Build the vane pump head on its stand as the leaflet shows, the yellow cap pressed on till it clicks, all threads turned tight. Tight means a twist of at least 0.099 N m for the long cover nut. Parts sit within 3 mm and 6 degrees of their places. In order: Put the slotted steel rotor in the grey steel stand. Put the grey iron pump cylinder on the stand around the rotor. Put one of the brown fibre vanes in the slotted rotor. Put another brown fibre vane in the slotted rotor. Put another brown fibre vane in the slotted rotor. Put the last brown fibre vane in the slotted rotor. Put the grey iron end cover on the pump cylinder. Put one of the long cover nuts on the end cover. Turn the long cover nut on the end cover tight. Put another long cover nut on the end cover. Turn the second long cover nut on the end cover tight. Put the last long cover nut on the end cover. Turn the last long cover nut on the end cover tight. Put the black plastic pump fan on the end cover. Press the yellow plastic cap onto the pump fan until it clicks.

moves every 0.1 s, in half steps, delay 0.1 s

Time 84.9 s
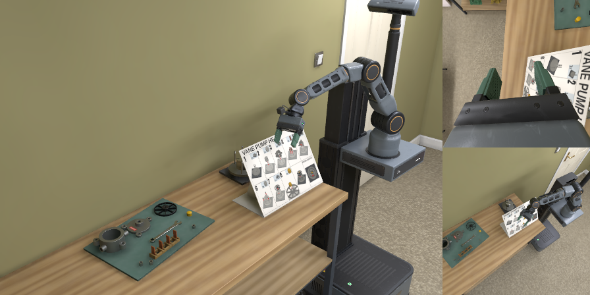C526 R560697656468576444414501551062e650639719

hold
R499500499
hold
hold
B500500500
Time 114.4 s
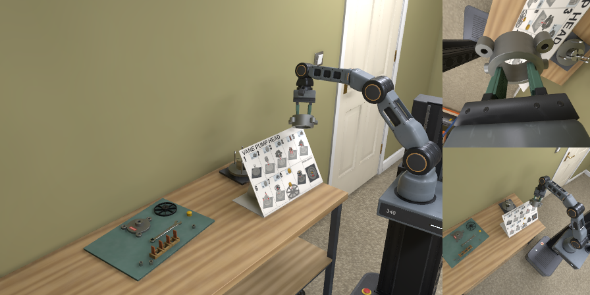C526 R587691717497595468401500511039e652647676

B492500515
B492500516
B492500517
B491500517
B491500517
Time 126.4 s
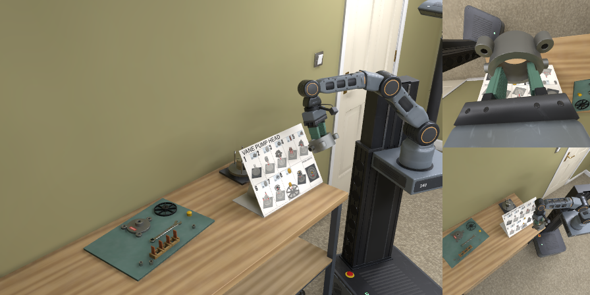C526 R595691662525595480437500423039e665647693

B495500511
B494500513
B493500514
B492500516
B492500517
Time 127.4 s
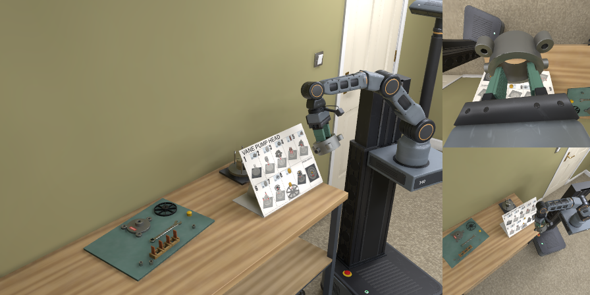C526 R599691657527595482445500417039e665647696

B493500514
B494500512
B495500510
B496500507
B497500505
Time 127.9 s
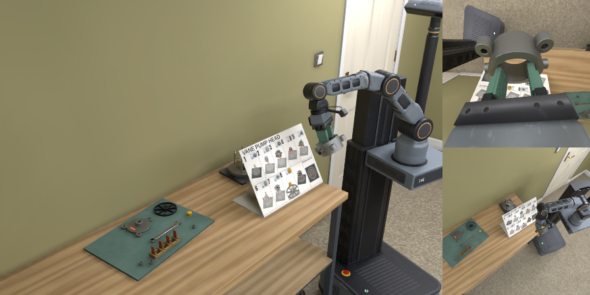C526 R601691654528595484449500414039e665647696

hold
B499500502
B497500505
B494500510
B492500516
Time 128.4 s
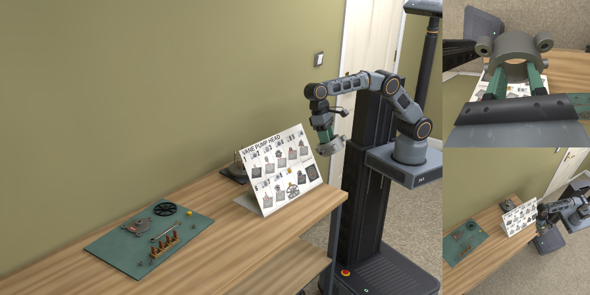C526 R602691654528595484451500413039e665647697

B490500521
B489500524
B488500526
B487500526
B487500525
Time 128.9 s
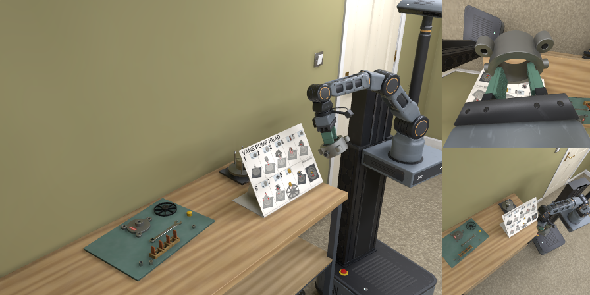C526 R605691651529595486457500410039e665647699

B488500523
B490500520
B493500515
B495500509
hold
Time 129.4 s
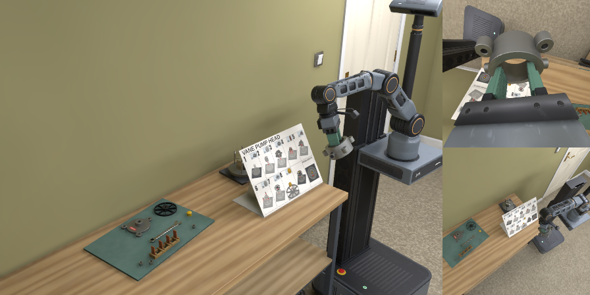C526 R609691648530595489465500406039e665647700

B493500500
B483500499
B471500499
B460500500
B450500501
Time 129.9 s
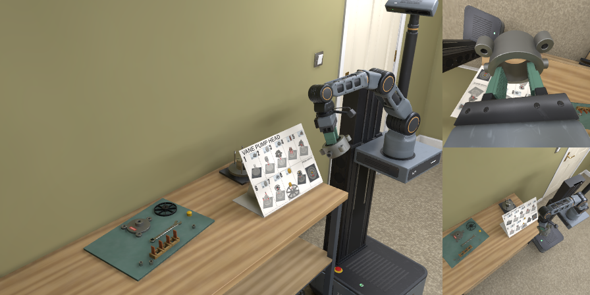C526 R605691653530595489465500406039e660647706

B443500502
B438500501
B435500501
B435500501
B437500501
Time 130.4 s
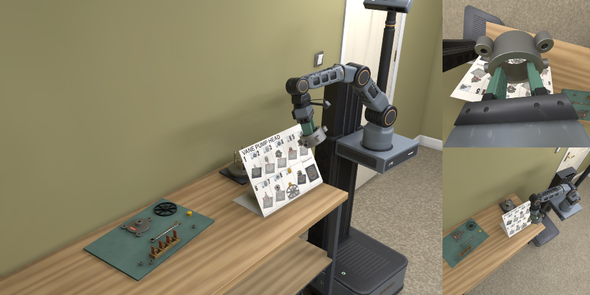C526 R585691677530595489465500406039e641647730

B442500501
B449500500
B458500500
B469500500
B481500500
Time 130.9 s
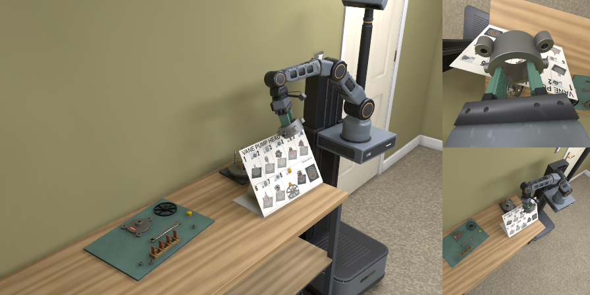C526 R567691700530595489465500406039e623647753

hold
hold
hold
hold
R500498503500500500500 B500500500
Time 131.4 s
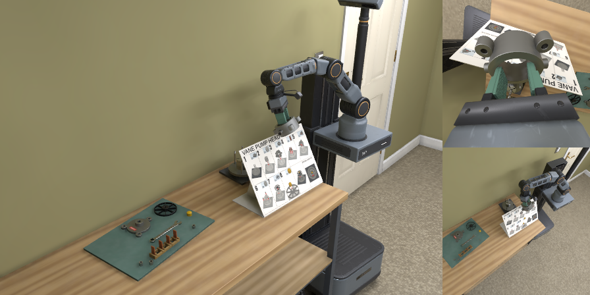C526 R564691703530595489466500406039e620647756

hold
hold
hold
hold
hold
R501492501
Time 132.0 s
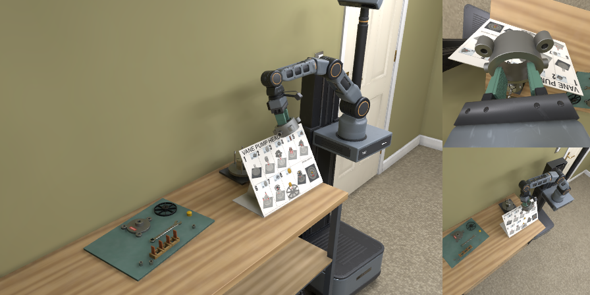C526 R564692703529595489466500406040e620646756

hold
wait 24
R495484509
R489476514
R484470526
R481472534
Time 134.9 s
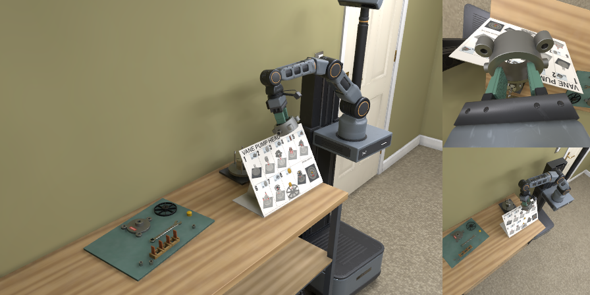C526 R563690705529595489466500406040e619647757

R481478546
R483486558
R484490568
R483490572
R480492575
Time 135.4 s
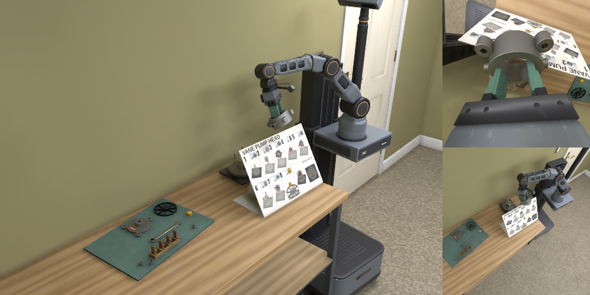C526 R558687718530595489466500406040e618645762

R480492575
R482492574
R482490574
R482492574
R483494572
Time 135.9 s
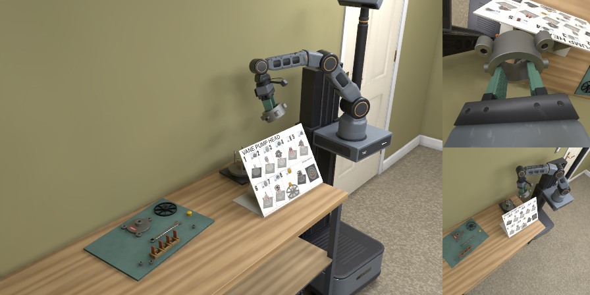C526 R552687738530595489466500406040e618642771

R486500567
R488510558
R492522545
R495534534
R502546521
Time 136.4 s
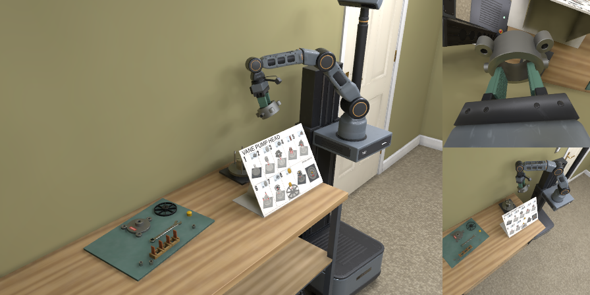C526 R548691754529595489466500406040e617642777

R506556514
R509562508
R509564505
R507564504
R507564504
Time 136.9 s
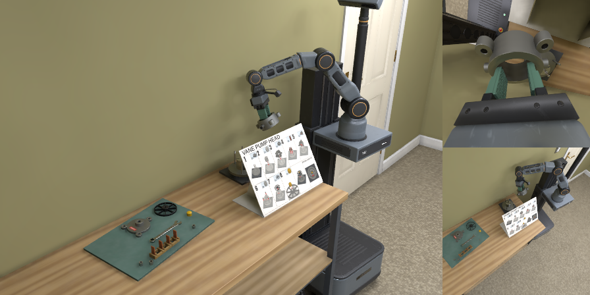C526 R550711758529595489466500406039e616643778

R509564505
R509564505
R507566504
R507566504
R510566504
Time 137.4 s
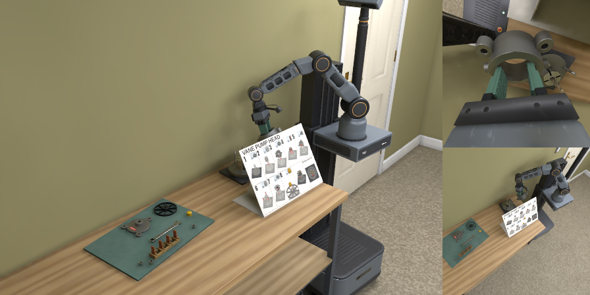C526 R551730759529595489466500406039e613646777

R510564504
R507564504
R507562504500500500500
R507552504502500504500
R507536501504500510500
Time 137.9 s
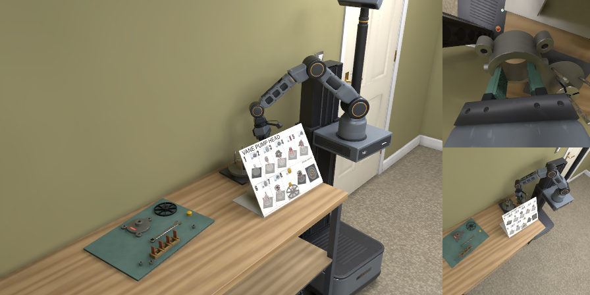C526 R553750760529595489465500406039e607652776

R504522498506500520500
R504516496509500525500
R503512497510500527500
R503510497508500527500
R501504496508500527500
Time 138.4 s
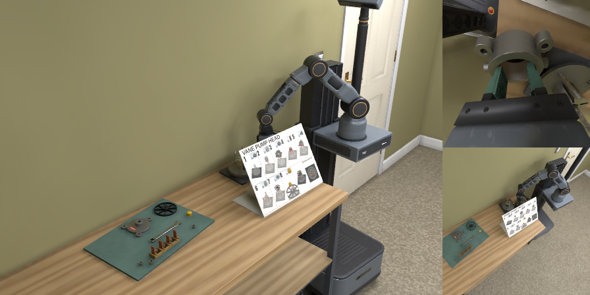C526 R555760759506600497466500406040e610649774

R504504496509500525500
R503504494506500523500
R503502497505500518500
R503500497505500513500
R503498497502500507500
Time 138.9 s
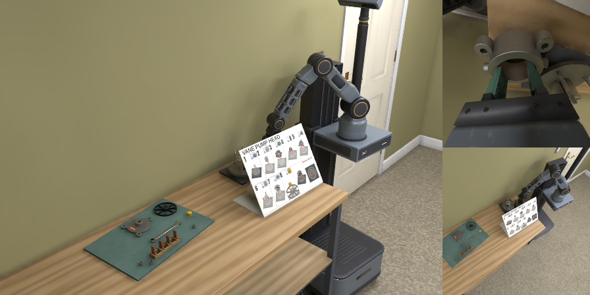C526 R555762758485599504466498406040e613646771

R501496499500500503500
hold
hold
hold
hold
hold
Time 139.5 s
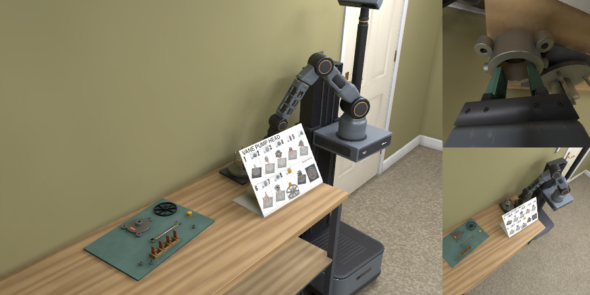C526 R555763758481598505465499406040e613646771

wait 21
R501498499
R501502499
R501506499
R500504500
R501498501500500500500
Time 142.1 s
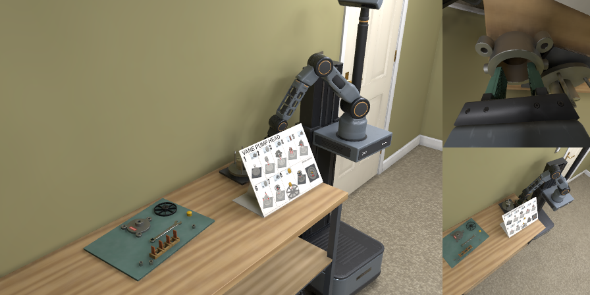C526 R555764758481598506465499406041e613647770

hold
hold
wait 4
R501498501500500500481
R501498501499498499500
hold
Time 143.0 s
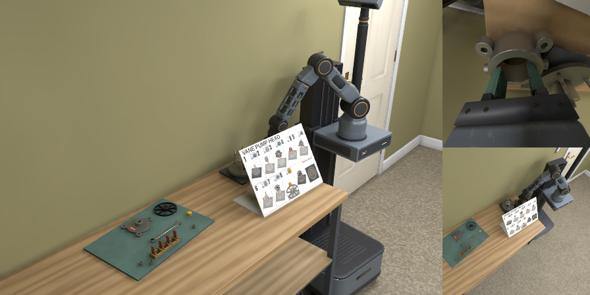C526 R555764758482598505466499406041e613647770

hold
R500500500
hold
hold
R501498501498500493500
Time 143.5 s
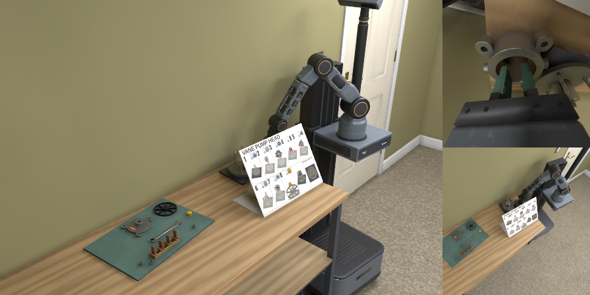C526 R555764758482598505466498406022e613647770

R501494501495500485500
R503490500494500477500
R504490498492498476500
R504492498494498480500
hold
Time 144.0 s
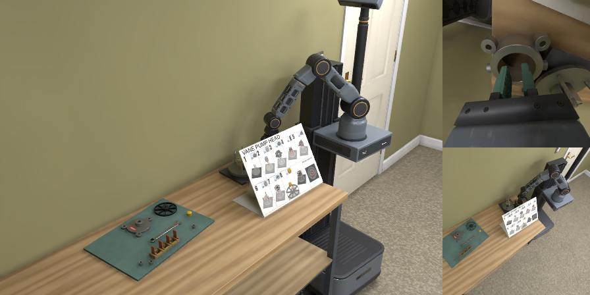C526 R556762758498600500467499406022e611648772

hold
hold
hold
R500516500
R500528500501502501538
R499524499
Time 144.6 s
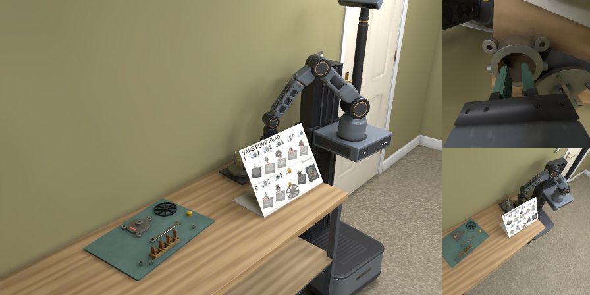C526 R556763758500600499467500406022e610649772

R499510499
hold
hold
hold
hold
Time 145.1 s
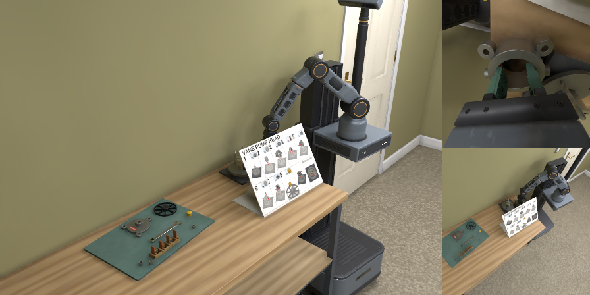C526 R556766758500600500466500406039e608651772

hold
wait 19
R501482501
R500460500
R496426499500504500500
R490398496499508501500
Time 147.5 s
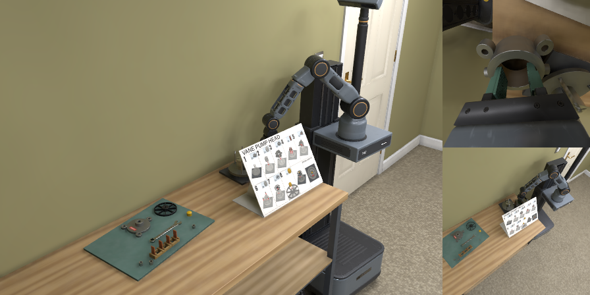C526 R556762758500600500466500406039e610649772

R479384493499518501500
R469382489499530501500
R460388487500536500500
R460400487500538500500
R469424489500530503500
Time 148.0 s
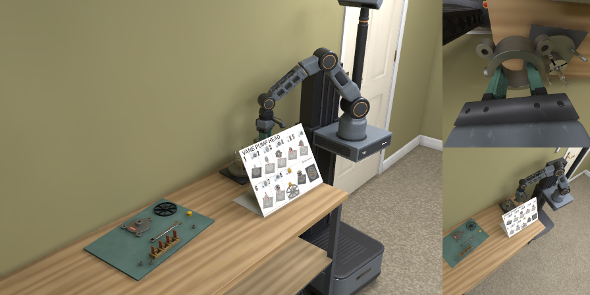C526 R549735756501600500444501417039e619641774

R479448493500520503500
R490470496499510501500
hold
hold
hold
hold
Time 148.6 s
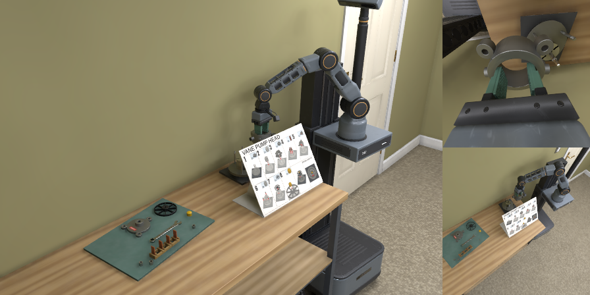C526 R545727754500600500434500425039e619641774

hold
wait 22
R481490490
R461490480
R443492467501500501500
R431492462
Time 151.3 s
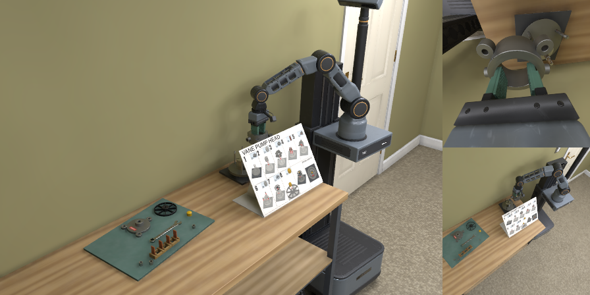C526 R539726751500600500434500425039e616643773

R426490459
R428492462
R450502471
R471514484
R487530493
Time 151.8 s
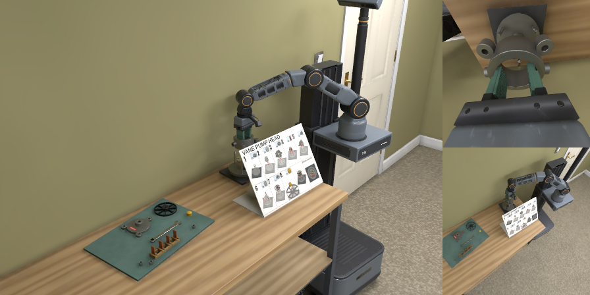C526 R522729742500600501434501425039e602660767

R496544499
R501546501
R501534501
R501512501
R501496501
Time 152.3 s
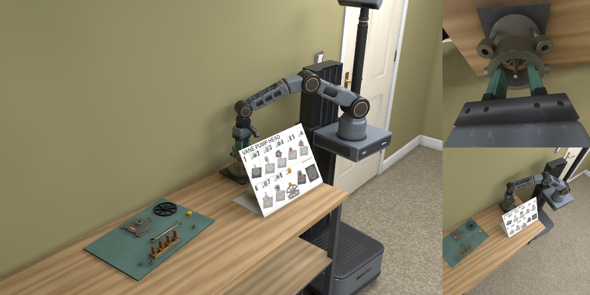C526 R521742741500600501434500425039e599666765

hold
hold
hold
hold
R503494500
R503498500
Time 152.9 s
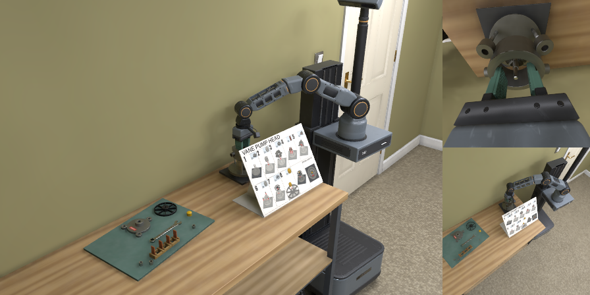C526 R521742741499600500434500425039e599666766

R501502499
R500502500
R500502500
R501502499
R501502499
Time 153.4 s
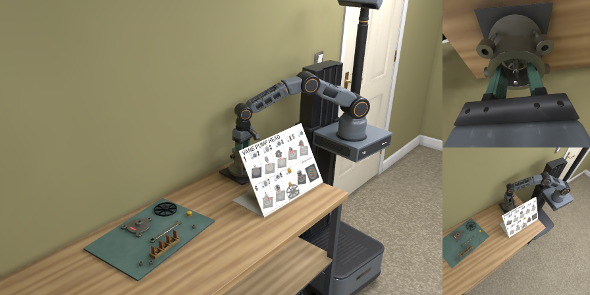C526 R521744741499600501434500425039e598667765

R501504501
R501502501
R500502500500500500500
R500500500
R500502500
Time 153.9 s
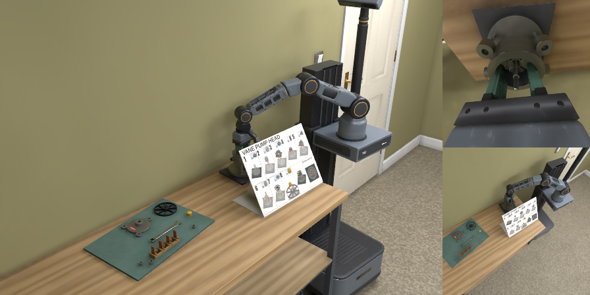C526 R521748741500600501434501425039e597668765

R500502500
R500502500
R500504500
R500506500
R500504500
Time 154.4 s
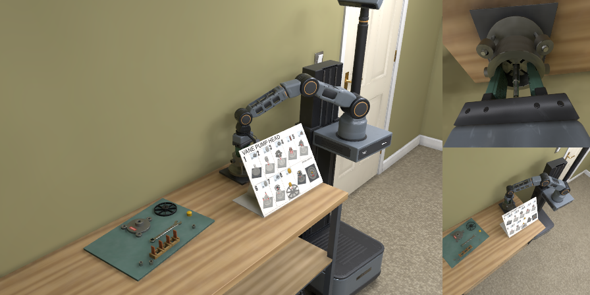C526 R521750741500600501434501425039e597669765

R500502500
R500502500
R500502500
hold
hold
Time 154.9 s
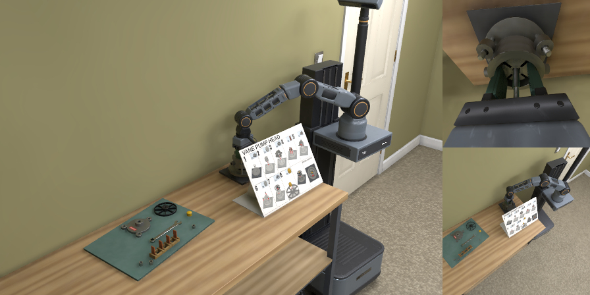C526 R521753741500600501434501425039e596671765

hold
hold
R500490500500500500490
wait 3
R504504501500500500500
hold
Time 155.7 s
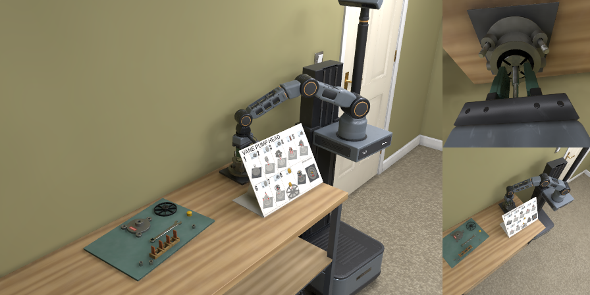C526 R521752741499600501434500425029e597670765

hold
hold
hold
R500478500
R500454500
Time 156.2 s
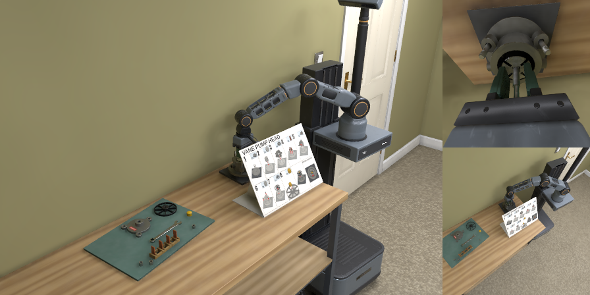C526 R521751741499600501434500425029e597669765

R500430500
R503418500
R507410501
R514410503
R528404502499496501500
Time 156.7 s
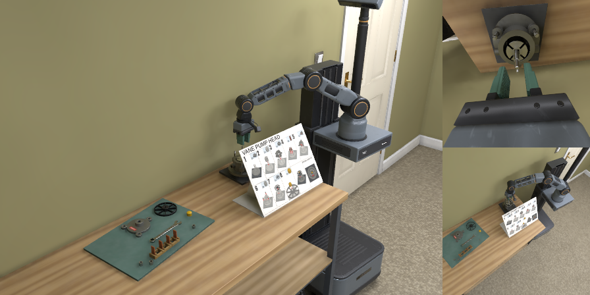C526 R522731742499600501434500425029e601663766

R544398501499492504500
R555402492500486508500
R559414482499478513500
R563428466498468517500
R566438455498460523500
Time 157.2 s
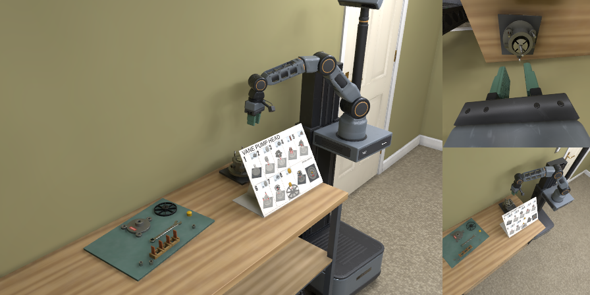C526 R537705738489599498448492415029e621641769

R570450442498452526500
R574462432496444530500
R578472422495438534500
R579476418495436537500
R579482415495436537500
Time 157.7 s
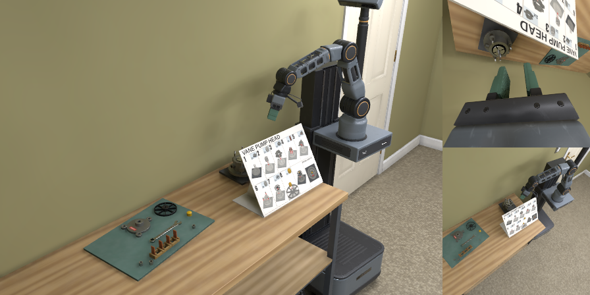C526 R555696721467593484496482402029e640631772

R576488418495438534500
R568508429495446528500
R554532444495456523500
R536558460496470516500
R522574474497482511500
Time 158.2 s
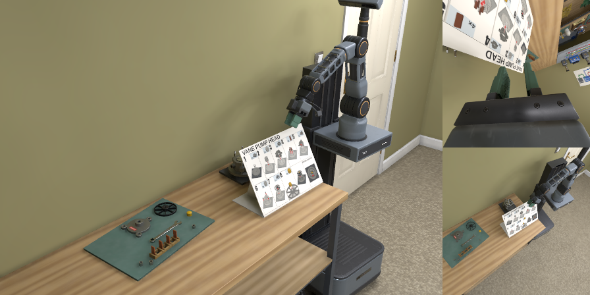C526 R572698703456581461548484414029e653627776

R511570486499490504500
R504552496
R501528501500500500500
hold
hold
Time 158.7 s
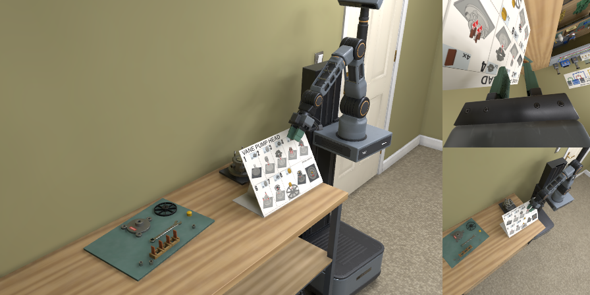C526 R575712701456579458554486417029e649628772

hold
hold
B506500499
B516500497
B528500494
B538500491
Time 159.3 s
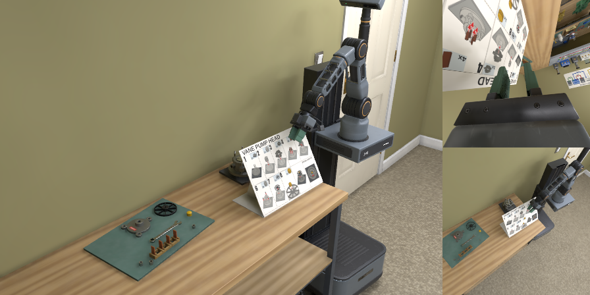C526 R578712696455579458553485416029e653628767

B548499489
B555499487
B561499487
B565499487
B567499486
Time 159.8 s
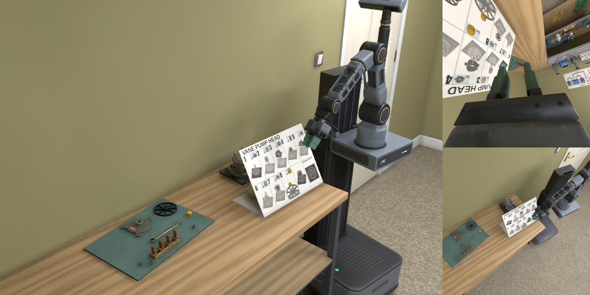C526 R590712679454579460549485414029e666628749

B566499486
B563499487
B558499488
B551500490
B542500492
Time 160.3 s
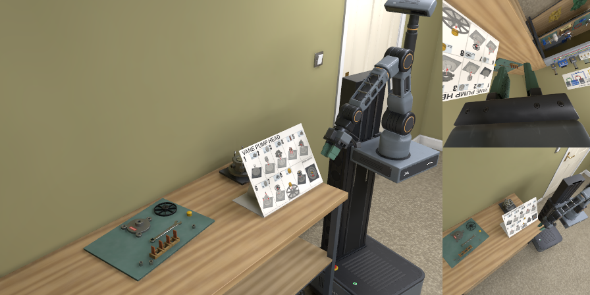C526 R605712655451579463545486412029e685628721

R499500502 B533500493
B522500494
B510500497
B504500496
B504500491
